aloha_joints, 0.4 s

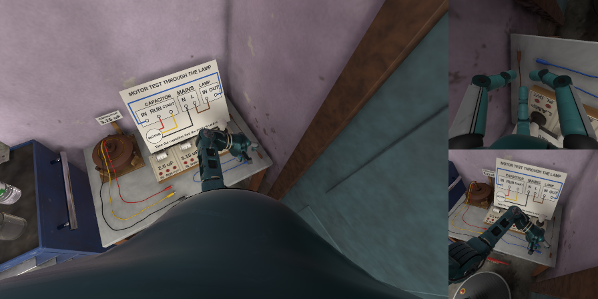R joints -14 20 63 -69 -88 -70, 540 -62 106, 27 -43 -86, -4 89 -46, 27, tips 0 -23 152, 19 11 152, -19 11 152. Torso joints 811. Camera 96 5 888, 49 4 -87, 8 -100 0
[-0.251, 0.357, 1.094, -1.201, -1.531, -1.217, 0.18, 0.000, -0.023, 0.152, 0.019, 0.011, 0.152, -0.019, 0.011, 0.152, 0.811]

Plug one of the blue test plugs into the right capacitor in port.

[-0.278, 0.227, 1.216, -1.338, -1.353, -1.351, 0.19, 0.000, -0.022, 0.152, 0.019, 0.011, 0.153, -0.019, 0.011, 0.153, 0.811]
